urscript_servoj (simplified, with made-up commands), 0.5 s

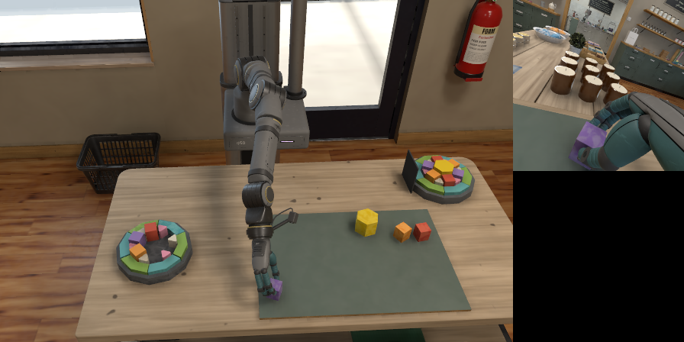R joints -12 71 -30 46 58 22 -1, 764 30 43, 27 33 -90, 91 -40 13, 27, tips 13 20 105, 20 59 105, 5 59 105. Torso joints 560. Base. Camera 1419 -23 974, -75 2 -66, 3 100 -1
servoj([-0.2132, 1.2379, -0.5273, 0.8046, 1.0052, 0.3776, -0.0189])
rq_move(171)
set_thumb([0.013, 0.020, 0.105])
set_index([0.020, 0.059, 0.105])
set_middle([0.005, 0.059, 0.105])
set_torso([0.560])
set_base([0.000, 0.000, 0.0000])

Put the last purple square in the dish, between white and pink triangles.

servoj([-0.2553, 1.1356, -0.5815, 0.9399, 0.9870, 0.3666, 0.0405])
rq_move(217)
set_thumb([0.014, 0.032, 0.102])
set_index([0.019, 0.052, 0.103])
set_middle([0.005, 0.054, 0.103])
